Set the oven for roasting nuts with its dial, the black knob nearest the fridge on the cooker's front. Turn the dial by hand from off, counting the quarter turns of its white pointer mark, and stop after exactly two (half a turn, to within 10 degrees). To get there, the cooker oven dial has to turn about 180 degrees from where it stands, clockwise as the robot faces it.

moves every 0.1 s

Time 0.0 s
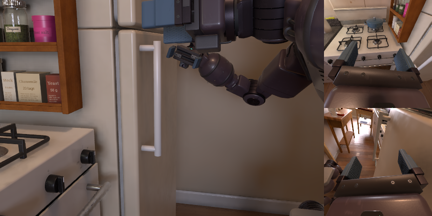C513 R518514515467507406411464529094e606557573 L496496371405508531532519593094e588506287

hold
Le501495499
L500500499e504488500
Le504482500
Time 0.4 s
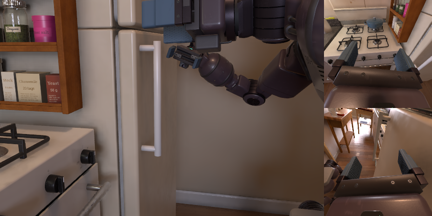C513 R518514515467507406411464529094e606557573 L496496371405508531532519593094e589504287

L500500500e502482501
Le501486501
L500500501
L499501501501500500460e500493500
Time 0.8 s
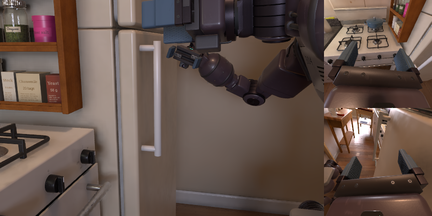C513 R518514515467507406411464529094e606557573 L496496371405508531532519593087e590499287

L498504502504500498460e498496500
L498508504509500495460e495502500
L495515508518501490463e489510502
L492522511526501486500
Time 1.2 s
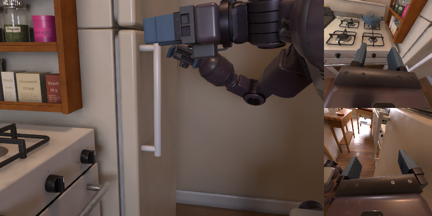C513 R518514515467507406411464529094e606557573 L495499373406510532533504594054e588499287

L490530515532500482500
L489533517535499480500
L489535519537497479500
L488536519538496478500e475530508
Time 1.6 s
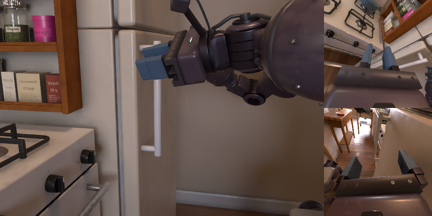C513 R518514515467507406411464529094e606557573 L490514381410519538522445581028e579504289

L488536520538495479500e476549511
L487537521538495480500e479566516
L487537524538494480500e482577524
L487538526538493480500e486583534
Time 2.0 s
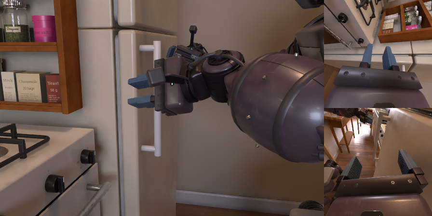C513 R518514515467507406411464529094e606557573 L486527389412523542499411546028e570529296

L487538527538491481500e492585543
L485539527538490483500
L485538527537490484500
L486537526537490485500
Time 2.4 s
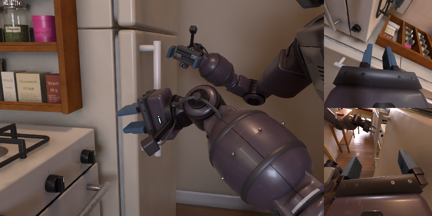C513 R518514515467507406411464529094e606557573 L479544402412522543469406485028e569563316

L486535526537490487500
L486535526537489488500
L485535526538488489500e522545571
L485536526539488490500e519532561
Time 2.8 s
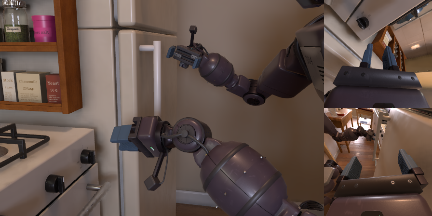C513 R518514515467507406411464529094e606557573 L474557411410516540461430440028e576587345

L485535525539488492500e517523555
L485534524539487494500e517519556
L487528522536488496500e519516564
L489523518531489498500
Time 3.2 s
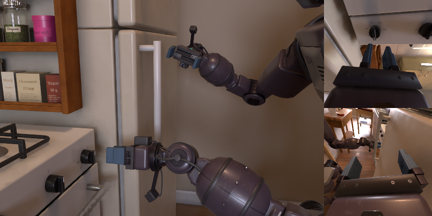C513 R518514515467507406411464529094e606557573 L467571422404504528471481406028e583595369

L492517512523491499500
L495512508515494500500
L497506503508497500500
hold
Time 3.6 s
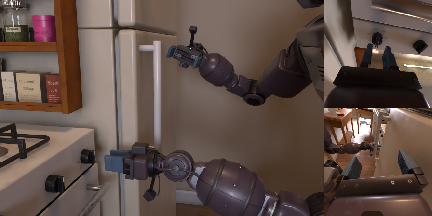C513 R518514515467507406411464529094e606557573 L465575425402500522478500402028e589596389

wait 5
L500500499
hold
hold
hold
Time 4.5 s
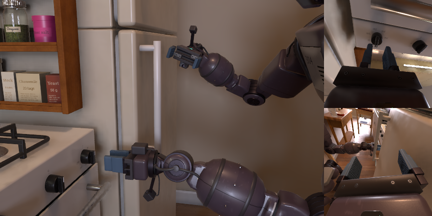C513 R518514515467507406411464529094e606557573 L465575425402500521479500402028e589596389

L493499502
L486498504
L480498505
L480499505
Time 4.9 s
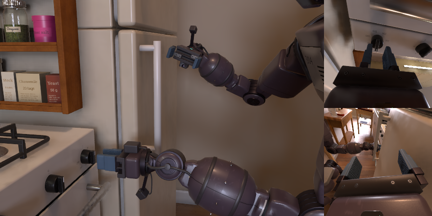C513 R518514515467507406411464529094e606557573 L459575426402500521479500402028e585595390

L482499505
L486499504
L491500502
L495500501
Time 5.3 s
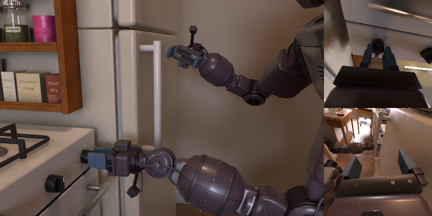C513 R518514515467507406411464529094e606557573 L454574428402500522478500402028e579594392

L498501500
hold
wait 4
L500500501
hold
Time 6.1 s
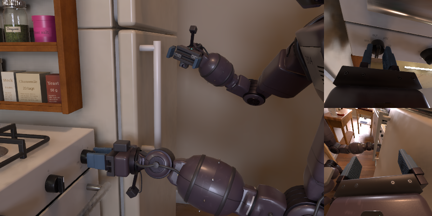C513 R518514515467507406411464529094e606557573 L453575428402500521479500402028e578594392

hold
hold
L500500500500500500471
hold
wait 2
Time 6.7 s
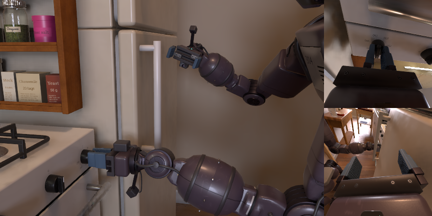C513 R518514515467507406411464529094e606557573 L453575428402500521479500402011e578594392

hold
hold
L500500499496500501500
L500500499489500503500
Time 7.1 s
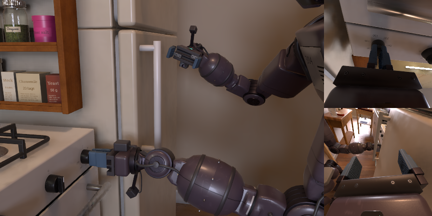C513 R518514515467507406411464529094e606557573 L453575428402500522478496402009e578594392

L500500499477500505500
L500500499464500508500
L500500499454500510500
L500500498450501511500
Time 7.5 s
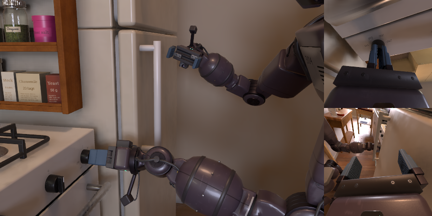C513 R518514515467507406411464529094e606557573 L453575428402500521482445418009e576594385

L499499498449501511500
L499499498449500511500
L499499498448500511500
L499498498448501511500e473483456
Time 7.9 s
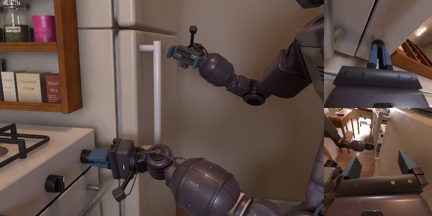C513 R518514515467507406411464529094e606557573 L454575429402500521494403475009e568591370

L499498498448501511500
L499498498448501511500
L499497498448501511500
L498497498448501511500
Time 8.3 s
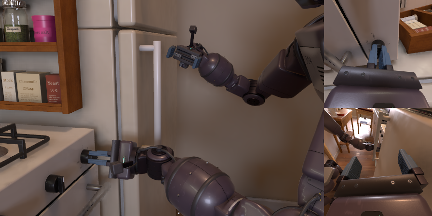C513 R518514515467507406411464529094e606557573 L454575429402500521508408538009e558583356

L498497498448501511500
L498497498448501510500
L498496498450501510500
L498496498453500509500
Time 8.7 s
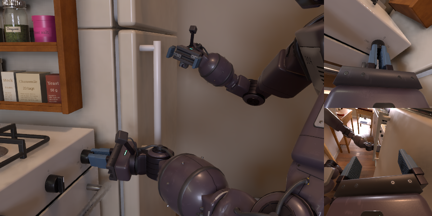C513 R518514515467507406411464529094e606557573 L454575429402499522520458588009e547572347

L498496498462500507500
L498496498473500505500e484480491
L498496498484499502500
L498496498492499501500
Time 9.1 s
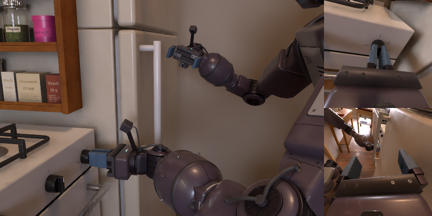C513 R518514515467507406411464529094e606557573 L454576429403499522522499597009e542565343

hold
hold
L499496498500500499540
L499496498500500499540
L500496497500499500540
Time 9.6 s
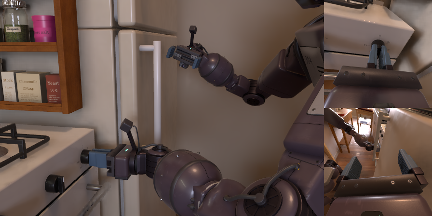C513 R518514515467507406411464529094e606557573 L454576429403500523523500597009e541565343

L501496497500499500540
L503496497500499500540
L508501498500500499540
L517502497500500499540
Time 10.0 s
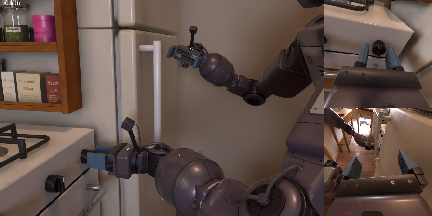C513 R518514515467507406411464529094e606557573 L455575428402500522522500598049e542565342

L526500494500500500540
L535499492500500500535
L539499492
L538500493
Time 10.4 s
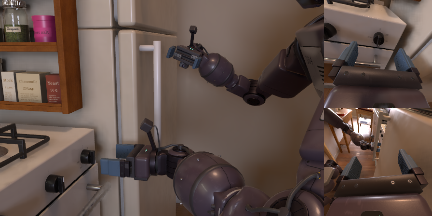C513 R518514515467507406411464529094e606557573 L469575425402501522522500598094e548566336

L534500493
L525500495
L516500497
L507499498
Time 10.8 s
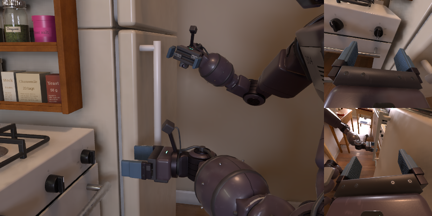C513 R518514515467507406411464529094e606557573 L480575422402500522522500598094e554568331

hold
L500499500
hold
hold
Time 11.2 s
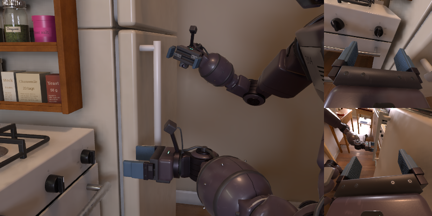C513 R518514515467507406411464529094e606557573 L480575422402500522522500598094e555568331

hold
hold
hold
hold
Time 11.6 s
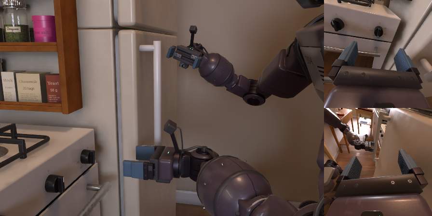C513 R518514515467507406411464529094e606557573 L480575422402500522522500598094e555568331

done
